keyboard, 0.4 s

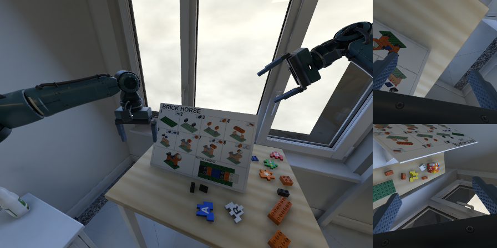R 300 94 457, -72 65 23, -64 -76 12, 110. L -180 275 393, 0 100 0, -100 0 4, 110. Base. Camera 458, 0 48 88, 100 0 0

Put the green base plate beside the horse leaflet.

R> f6 L> f7
